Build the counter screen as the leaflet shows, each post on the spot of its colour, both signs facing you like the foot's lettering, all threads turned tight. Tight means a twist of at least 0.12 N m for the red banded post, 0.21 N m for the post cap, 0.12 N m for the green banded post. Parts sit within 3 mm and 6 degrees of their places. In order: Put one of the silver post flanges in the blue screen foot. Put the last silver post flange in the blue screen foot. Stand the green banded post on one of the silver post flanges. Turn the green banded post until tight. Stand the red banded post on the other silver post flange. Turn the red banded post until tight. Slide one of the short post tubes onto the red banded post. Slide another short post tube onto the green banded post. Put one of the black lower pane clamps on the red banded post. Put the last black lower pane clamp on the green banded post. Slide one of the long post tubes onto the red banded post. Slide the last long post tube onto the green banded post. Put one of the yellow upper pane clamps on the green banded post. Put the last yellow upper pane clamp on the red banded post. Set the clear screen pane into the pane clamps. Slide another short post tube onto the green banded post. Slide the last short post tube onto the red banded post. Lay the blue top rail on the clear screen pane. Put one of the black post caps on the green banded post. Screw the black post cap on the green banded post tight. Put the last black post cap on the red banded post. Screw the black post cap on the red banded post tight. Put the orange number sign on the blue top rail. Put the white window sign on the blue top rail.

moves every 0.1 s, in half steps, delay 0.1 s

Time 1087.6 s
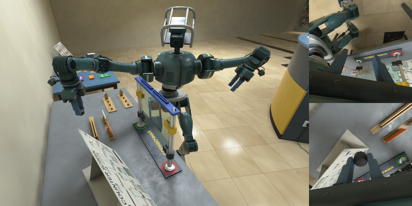C531 R415597399500600500496500600031e424567468 L608596450459591511475500403056e669571507

B522529427
B523530423
B523530421
B524531418
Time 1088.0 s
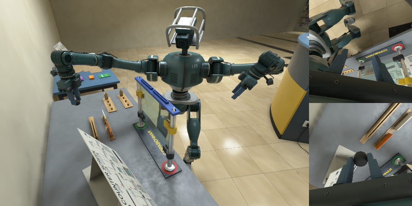C531 R402597421500600500518500598031e426567486 L602596428462591520454500411056e673571472

R500500500502500499500 B525532416
B526533415
B526534415
B526534413
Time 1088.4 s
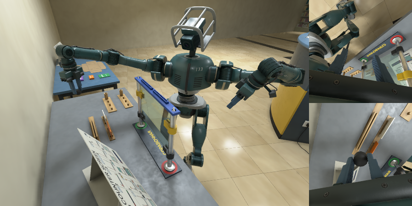C531 R393597449501600500542500591031e432566505 L588596406468591528433500425056e668571431

B526534412
B526533413
B526533413
B526533414
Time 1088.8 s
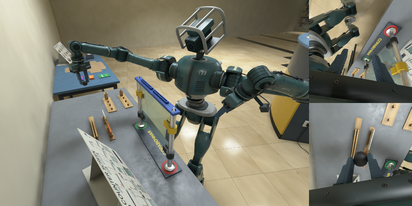C531 R391597479501600500564500577031e444567524 L569596388477591536416500445056e653571391

B525533415
B525533417
B524532418
B524531420
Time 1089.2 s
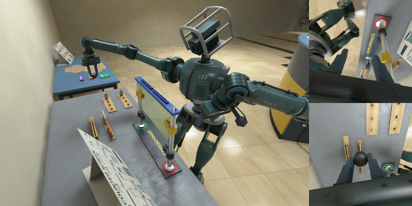C531 R397597508501600500581500558031e459567538 L546596375486591540405500468056e628571357

B523529423
B522528427
B520528430
B519527433
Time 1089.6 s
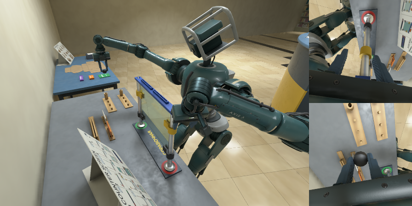C531 R408597532501600500592500538031e476567547 L524596369496591542401500490056e599571332

L500500500 B518525437
B517523442
B516521446
B514519451
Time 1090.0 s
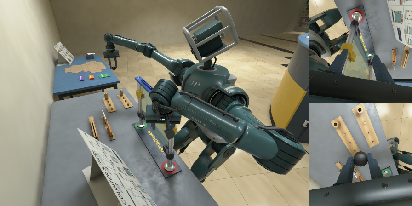C531 R422597549500600499598500521031e491567552 L505596367504591542400500508056e571571317

B512517455
B511516460
B510514466
B508512472
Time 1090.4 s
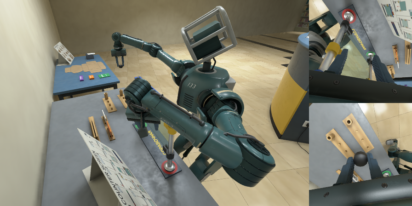C531 R433597559500600499600500508031e503567553 L492596369509591541402500521056e550571310

B506509478
B504507483
B503504489
B502502494
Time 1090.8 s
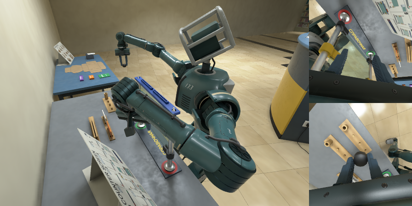C531 R438597564500600499600500502031e508566553 L486596370512591541404500527056e538571307

hold
hold
hold
R482482464
